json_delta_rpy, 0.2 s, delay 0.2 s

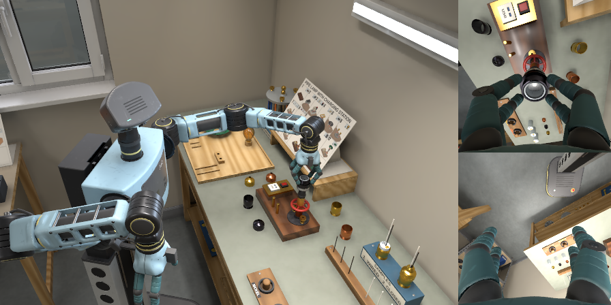R 271 -389 424, 0 0 -100, 0 100 0, 112, tips 19 -66 131, 19 66 131, -19 66 131, -19 -66 131. L 589 261 248, 0 0 -100, 97 26 0, 36, tips 19 26 131, 19 -26 131, -19 -26 131, -19 26 131. Base. Camera 531 -869 1175, -16 79 -59, 98 20 0

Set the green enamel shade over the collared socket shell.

{"left": {"position": {"x": -0.9, "y": -0.3, "z": 14.4}, "grip": 0.32}}
